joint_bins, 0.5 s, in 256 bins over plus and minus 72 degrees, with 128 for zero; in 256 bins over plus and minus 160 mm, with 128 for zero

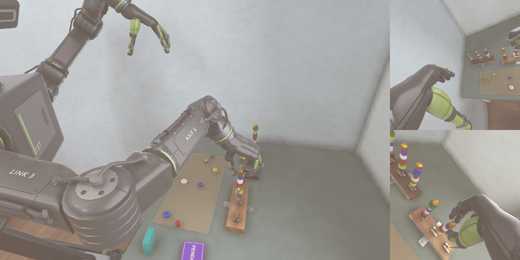R joints 86 33 -82 84 54 -76 60, 627 -167 140, 0 1 -100, 99 -14 0, 21, tips 15 29 124, 24 65 125, 6 65 125, -10 40 66, -21 39 60. L joints 137 39 -89 101 -81 96 -118, 425 141 438, 0 0 -100, -100 0 0, 96, tips 15 12 123, 21 -106 124, 4 -106 125, -13 -107 122, -28 -104 102. Torso joints 369. Base. Camera 393 -632 544, 19 86 -47, 97 -24 -4

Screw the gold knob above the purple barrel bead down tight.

128 127 128 128 128 127 128 26 128 133 128 127 122 128 128 122 128 128 128 128 128 128 128 128 128 128 128 128 128 128 255 128 128 128 128 128 128 128 128 128 128 128 128 128 128 128 128 128 128 128
